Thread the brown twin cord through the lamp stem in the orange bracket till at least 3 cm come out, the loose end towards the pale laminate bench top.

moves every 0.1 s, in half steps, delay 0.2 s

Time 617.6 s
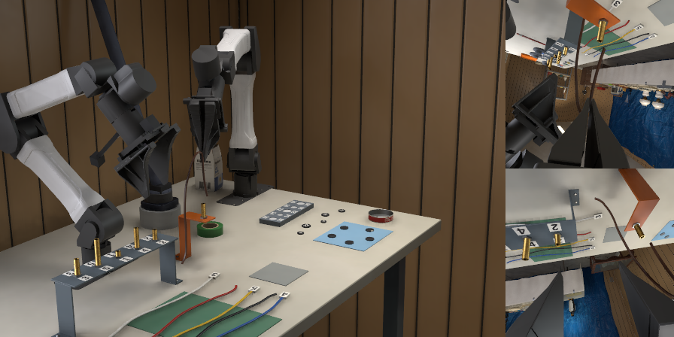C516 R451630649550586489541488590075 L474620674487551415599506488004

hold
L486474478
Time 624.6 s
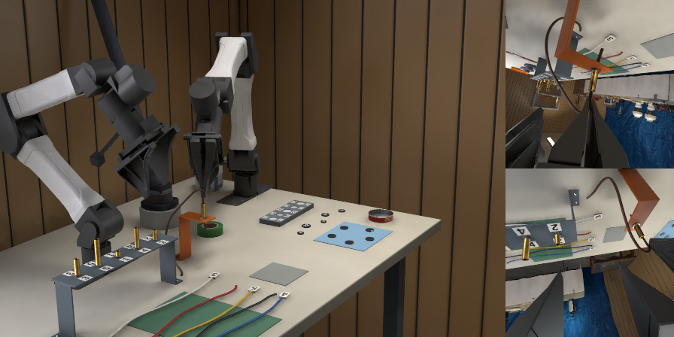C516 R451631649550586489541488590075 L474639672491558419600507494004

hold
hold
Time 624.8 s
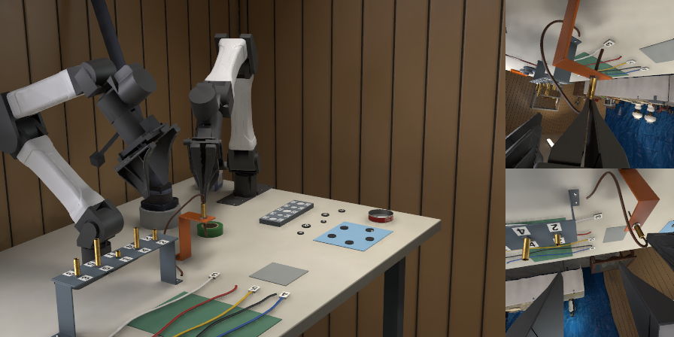C516 R451631649550586489541488590075 L474641672491558419600507494004

L500526500503498498519
hold
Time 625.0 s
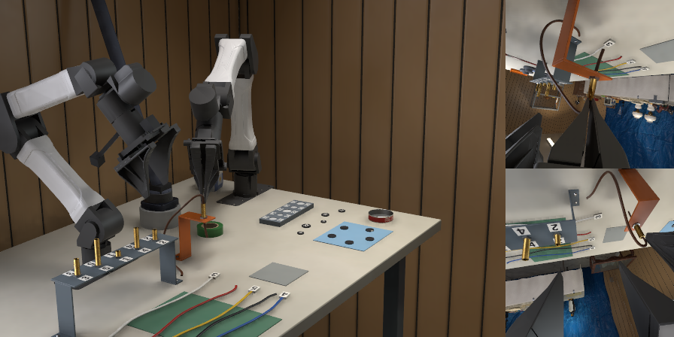C516 R451631649550586489541488590075 L474641672491558419600507494004

hold
hold
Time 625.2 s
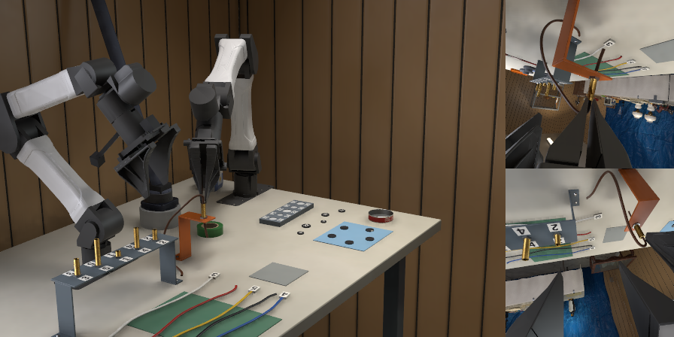C516 R451631649550586489541488590075 L474641672491558419600507494017

L501524506
L506512531506498499500
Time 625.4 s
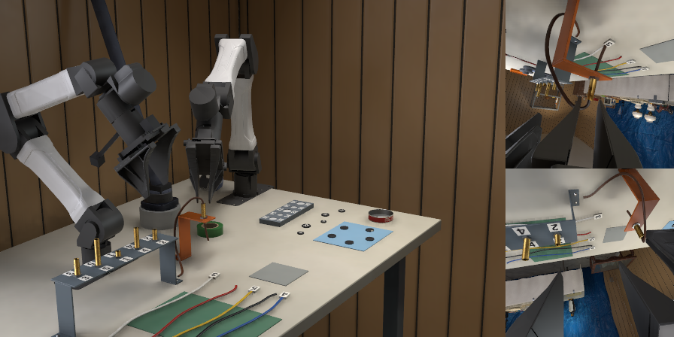C516 R451631649550586489541488590075 L474641672491558419600507494023

L509498561509496500522
L511482590
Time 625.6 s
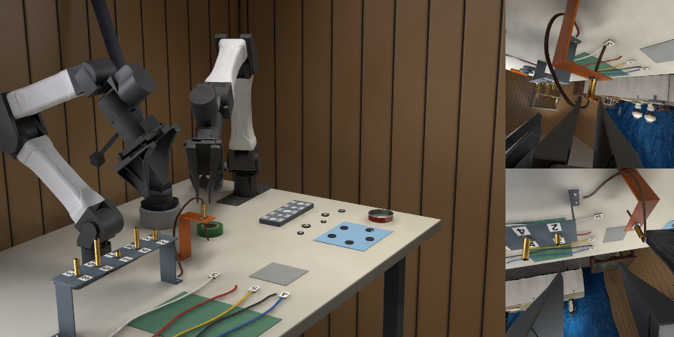C516 R451631649550586489541488590075 L474641672491558419600507494023

L511460610503496501540
L507444606497496502530
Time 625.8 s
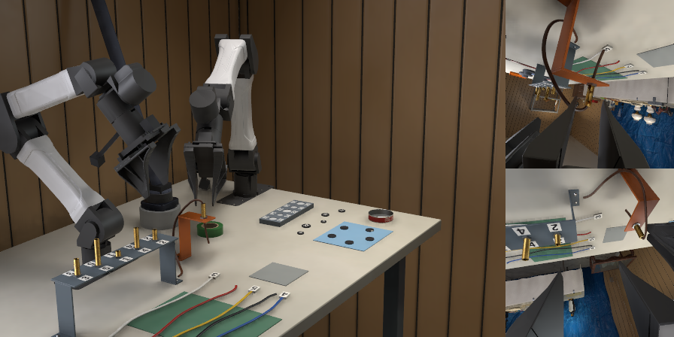C516 R451631649550586489541488590075 L475644674492560421600506494043

L505450591494498501500
L504474564
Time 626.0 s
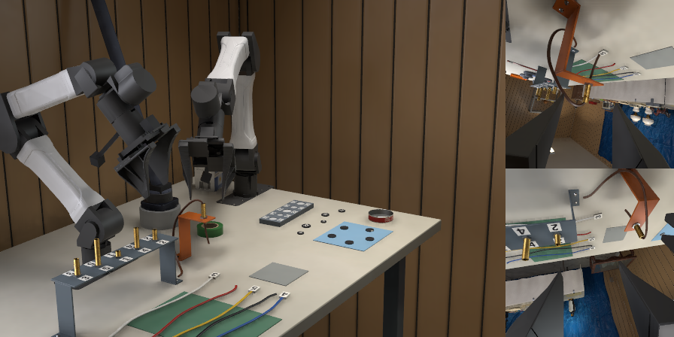C516 R451631649550586489541488590075 L476640681492560421600507495074

L504502544
hold
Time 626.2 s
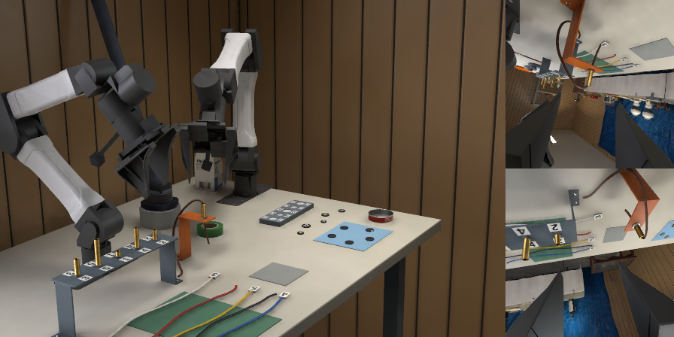C516 R451631649550586489541488590075 L476634687491556418600507494075

hold
hold
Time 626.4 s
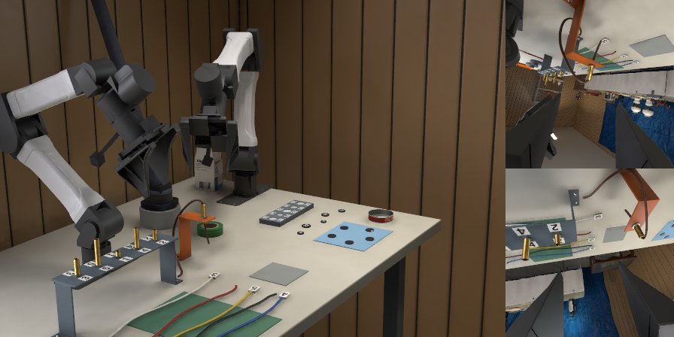C516 R451631649550586489541488590075 L476632688491555417600507494075

hold
hold
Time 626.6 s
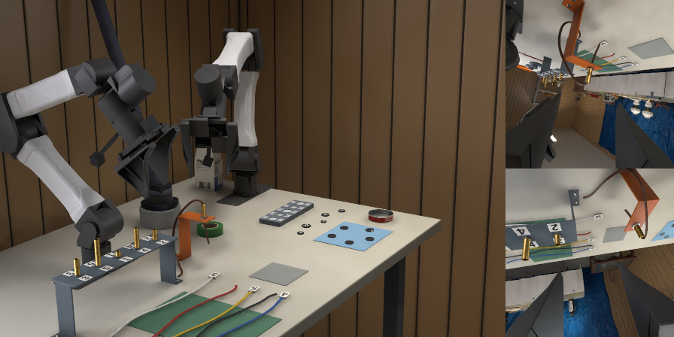C516 R451631649550586489541488590075 L476633689491556418600507494075

hold
hold
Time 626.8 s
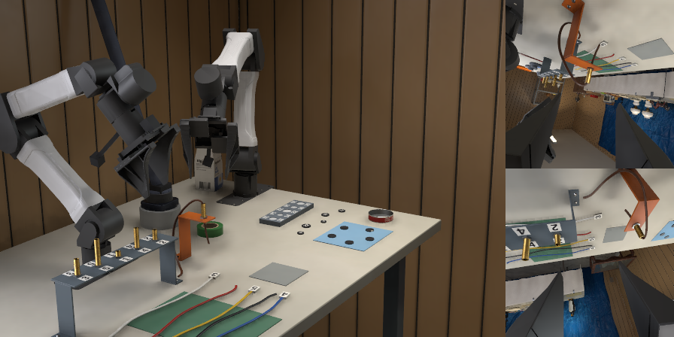C516 R451631649550586489541488590075 L476633689491557418600507494075

hold
hold
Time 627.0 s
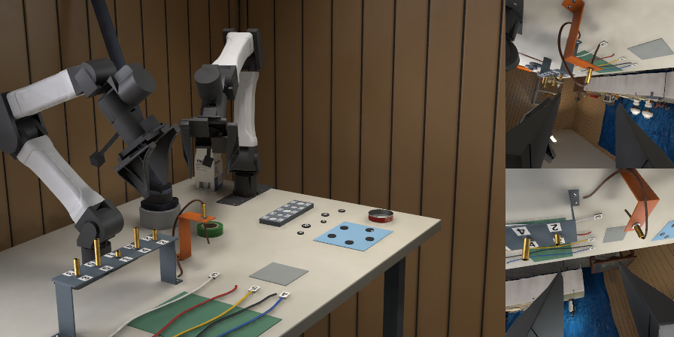C516 R451631649550586489541488590075 L476633689491557418600507494075

hold
hold
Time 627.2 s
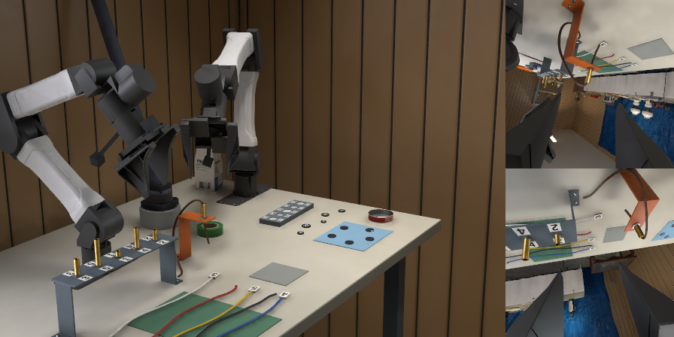C516 R451631649550586489541488590075 L476633689491557418600507494075

hold
hold
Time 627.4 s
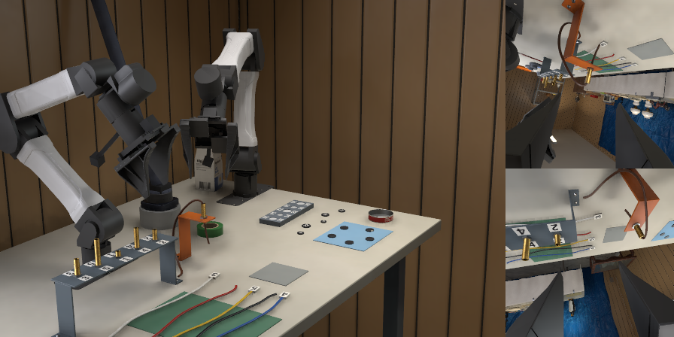C516 R451631649550586489541488590075 L476633689491557418600507494075

done
